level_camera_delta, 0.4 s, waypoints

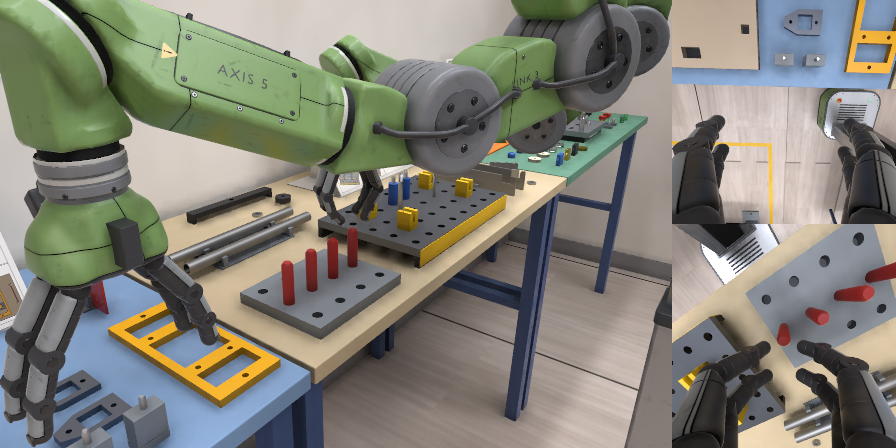R 18 343 899, 0 100 1, -93 1 -37, 28, tips 18 -22 147, 18 22 147, -18 21 147, -18 -22 147. L -178 270 363, 0 100 0, 63 0 78, 126, tips 18 74 147, 18 -74 147, -18 -74 147, -18 74 147. Base. Camera 1322, 0 38 93, 100 1 0

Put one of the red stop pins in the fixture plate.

R500535501499500500501t500500500i500500500m500500500r500501500 L500500501 B500500500
